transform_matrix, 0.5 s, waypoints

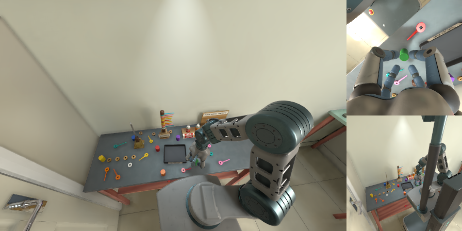R 284 -65 70, 0 0 -100, 100 3 0, 40, tips 0 -29 157, 30 0 157, 0 30 157, -29 0 157. Base. Camera 17 145 788, 66 -16 -73, -23 -97 0
matrix: -0.034 0.999 -0.004 0.284 0.999 0.034 0.000 -0.065 0.000 -0.004 -1.000 0.070; gripper: 0.040; thumb: 0.000 -0.029 0.157; index: 0.030 0.000 0.157; middle: 0.000 0.030 0.157; ring: -0.029 0.000 0.157
base: 0.000 0.000 0.000

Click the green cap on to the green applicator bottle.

matrix: -0.035 0.999 -0.004 0.283 0.999 0.035 0.003 -0.064 0.003 -0.004 -1.000 0.045
